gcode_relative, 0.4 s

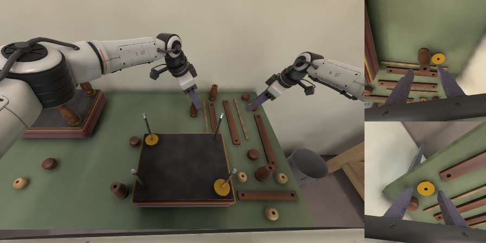R 642 -357 28, 23 25 -94, -72 69 0, 64. L 605 -68 95, 10 -36 -93, 96 28 0, 60. Base. Camera 145 -2 538, 62 -2 -79, -3 -100 0

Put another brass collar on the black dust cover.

T1 G91 G1 X-1.0 Y0.6 Z-10.5
T2 G91 G1 X0.4 Y0.6 Z-50.8 A0.5 B-0.4 C-0.5 S59.5
